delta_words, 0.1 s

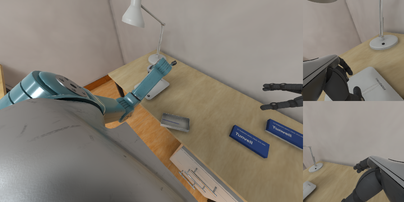R 400 274 220, -63 62 47, 61 2 79, 96, tips 15 -12 123, 21 106 124, 4 106 125. L 23 467 550, 16 95 27, 70 8 -71, 22, tips 17 -21 106, 17 -73 108, 7 -44 74. Camera 547, 0 81 59, 100 0 0

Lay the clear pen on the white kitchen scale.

R right 0 L up 2t500500500i500500500m500500499
